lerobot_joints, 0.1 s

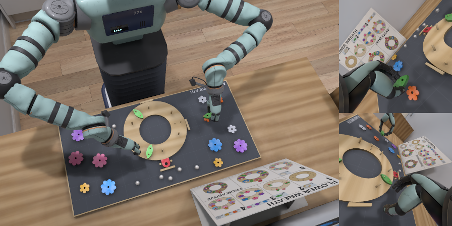R joints 93 63 -100 106 92 -30 18, 514 -125 83, 1 0 -100, 57 82 1, 44, tips 13 11 104, 20 68 105, 5 67 105. L joints 51 71 -52 127 64 -84 93, 471 226 82, 0 0 -100, -100 5 0, 18, tips 13 -24 104, 20 -54 105, 6 -54 105. Torso joints 226. Base. Camera 848 -120 1128, -38 17 -91, 30 95 5
{"right_j1.pos": 93.1, "right_j2.pos": 63.2, "right_j3.pos": -99.6, "right_j4.pos": 105.6, "right_j5.pos": 91.6, "right_j6.pos": -30.4, "right_j7.pos": 18.3, "right_grip.pos": 55, "right_thumb_x.pos": 12.5, "right_thumb_y.pos": 11.0, "right_thumb_z.pos": 104.2, "right_index_x.pos": 20.0, "right_index_y.pos": 67.7, "right_index_z.pos": 105.4, "right_middle_x.pos": 5.4, "right_middle_y.pos": 67.5, "right_middle_z.pos": 104.9, "left_j1.pos": 50.6, "left_j2.pos": 70.9, "left_j3.pos": -52.3, "left_j4.pos": 127.1, "left_j5.pos": 64.4, "left_j6.pos": -84.4, "left_j7.pos": 93.3, "left_grip.pos": 22, "left_thumb_x.pos": 13.1, "left_thumb_y.pos": -23.6, "left_thumb_z.pos": 104.0, "left_index_x.pos": 19.6, "left_index_y.pos": -54.1, "left_index_z.pos": 105.0, "left_middle_x.pos": 6.0, "left_middle_y.pos": -53.9, "left_middle_z.pos": 105.2, "t1.pos": 225.6, "forward.pos": 0.0, "left.pos": 0.0, "turn_left.pos": 0.0}

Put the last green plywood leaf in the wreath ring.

{"right_j1.pos": 91.3, "right_j2.pos": 70.8, "right_j3.pos": -100.4, "right_j4.pos": 108.5, "right_j5.pos": 94.0, "right_j6.pos": -29.1, "right_j7.pos": 13.7, "right_grip.pos": 55, "right_thumb_x.pos": 12.4, "right_thumb_y.pos": 10.2, "right_thumb_z.pos": 104.5, "right_index_x.pos": 20.0, "right_index_y.pos": 67.5, "right_index_z.pos": 105.0, "right_middle_x.pos": 5.4, "right_middle_y.pos": 67.3, "right_middle_z.pos": 104.9, "left_j1.pos": 55.5, "left_j2.pos": 62.0, "left_j3.pos": -56.6, "left_j4.pos": 128.5, "left_j5.pos": 65.7, "left_j6.pos": -97.0, "left_j7.pos": 104.9, "left_grip.pos": 4, "left_thumb_x.pos": 13.9, "left_thumb_y.pos": -38.0, "left_thumb_z.pos": 99.6, "left_index_x.pos": 18.6, "left_index_y.pos": -47.2, "left_index_z.pos": 103.0, "left_middle_x.pos": 5.1, "left_middle_y.pos": -46.3, "left_middle_z.pos": 102.5, "t1.pos": 227.1, "forward.pos": 0.1, "left.pos": -0.1, "turn_left.pos": 0.0}
